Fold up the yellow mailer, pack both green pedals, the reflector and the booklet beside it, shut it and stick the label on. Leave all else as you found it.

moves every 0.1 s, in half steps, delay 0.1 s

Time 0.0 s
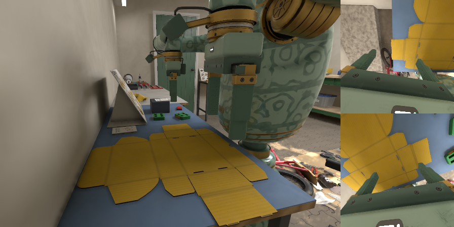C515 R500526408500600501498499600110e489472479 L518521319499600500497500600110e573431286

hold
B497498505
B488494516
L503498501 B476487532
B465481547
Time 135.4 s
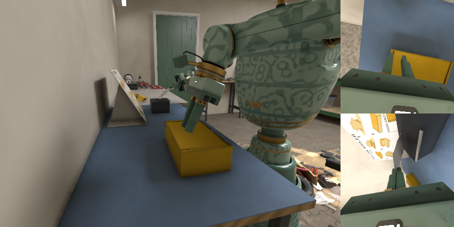C515 R499529514437528428533594508000e599487569 L507535351463593493481500598022e590473321

R483494393500502500500e430494510
R482496394e419510502
R477498394
R473498394
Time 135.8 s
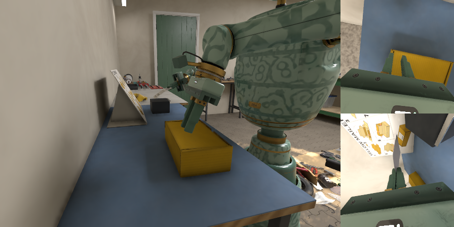C515 R495527492436528428534594507000e584486571 L506536351463593493481500598022e590474321

R474498397e416550475
R477496403e422558465
R477498403e427564457
R475498404500500500500e433574445
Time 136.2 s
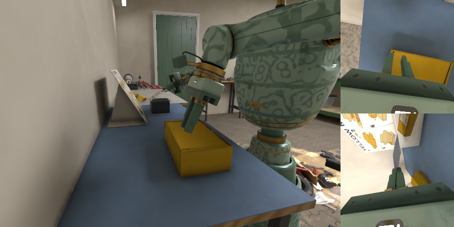C515 R489527470436528428533594507000e566496566 L506535351463593493481500598022e590473321

R485498401e451592428
R500498396e469604415
R520496391
R538496392
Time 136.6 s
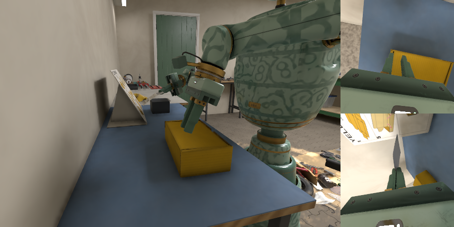C515 R486527447436528429533594507000e555520547 L506536351463593493481500598022e590474321

R549496396
R550496399500500500500e506570398
R549496400
R549496400
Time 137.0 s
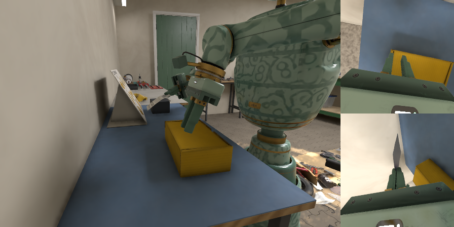C515 R494527428435528429533594507000e556532531 L506536351463593493481500598022e590473321

R551500401e525544392
R555502404e530534398
R556508408e538526405
R560512411e545520411
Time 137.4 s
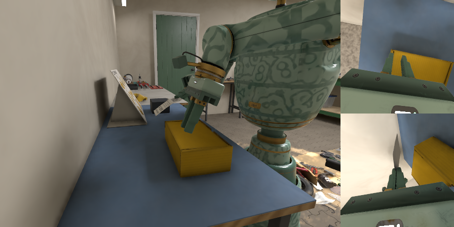C515 R505527407435528429533594507000e561542508 L506536351463593493481500598022e590473321

R563516413e547514416
R565518412500502500500e549508420
R549512435
R524502471
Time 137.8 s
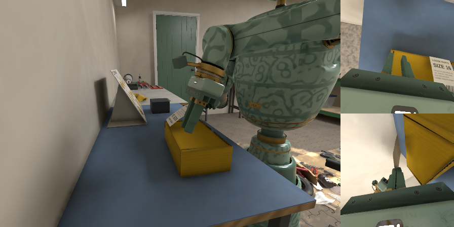C515 R519530385435528430533594506000e573545487 L506536351463593493481500598022e590473321

hold
R499500503
hold
R500510504 L496502520
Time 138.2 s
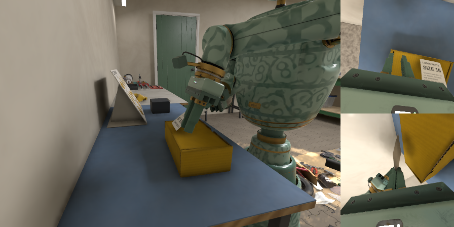C515 R521531384435528430533594506000e573545486 L506536351463593493481500598022e590474321

R501524513e523504516 L487508552
R507536515e533504520 L481512577
R514540511e529502520 L481512582
R518542505e530502517 L482512579
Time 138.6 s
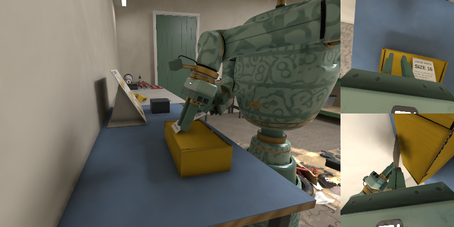C515 R521536386435528430533594506000e578546490 L503538362463593493481500598022e581475328

R519546502e540502510 L483516576
R512534503e536500506 L486526570500500500500
R505516502e519500502 L489540558
L493542538
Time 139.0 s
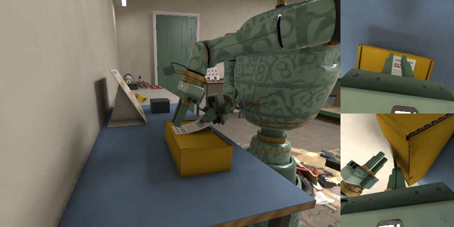C515 R524544386435528430533594506000e584546491 L500541376463593492481501598022e575476335

L499534516
L502518504
hold
hold
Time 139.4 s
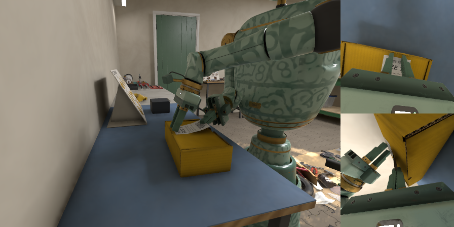C515 R524544386435528430533594507000e584546491 L499547381463592492481500598022e572480339

R503498501499498498512 L502512499
R505498502499496498500 L502508499
R521498512493480499500
R540498524486462498500
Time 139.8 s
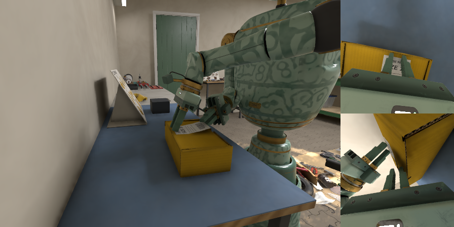C515 R525544387436528429534594507012e584546492 L499547381463593493481500598022e572480339

R549498530483452497500
R546504527483452497500
R529536520488468499500
R510560511495486498500
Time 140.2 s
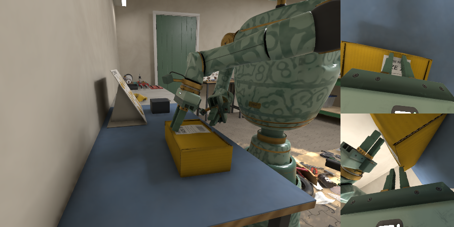C515 R535545392463519409533594506012e569543513 L499547381463593493481500598022e572480338

R496550502
R488520499500498500500 L504508500
R490504498 L524508504
L548510509
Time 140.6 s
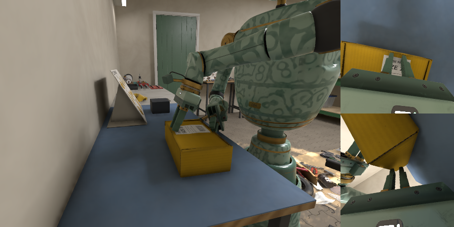C515 R534553393467518408534594506012e569543514 L499547381463592493481500598022e573480338

L562510511
L564510510
L564510510
L564510510e516494482
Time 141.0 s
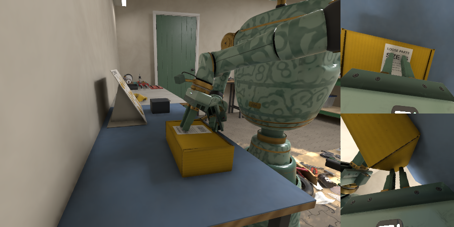C515 R535553393467518407533594507012e569543514 L511547383462592493481500598022e577479333

L561510509
L557510509
L540510506
L523508502
